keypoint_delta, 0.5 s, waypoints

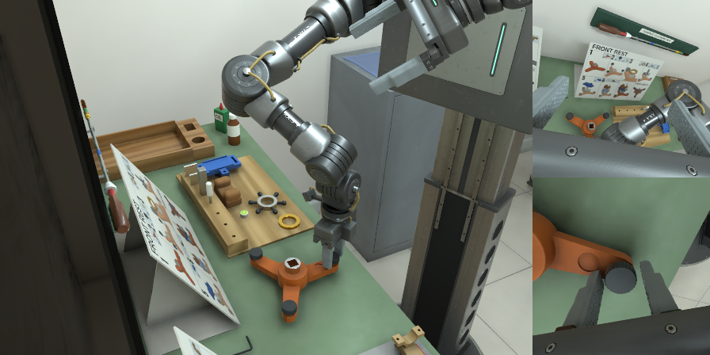R 139 797 848, 0 100 0, 60 0 80, 41. L 141 252 679, -82 56 10, -12 -34 93, 110. Base. Camera 843, -1 56 83, 100 2 0

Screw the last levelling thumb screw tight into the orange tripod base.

R501499500566501495433501504 L500500500 B500500500
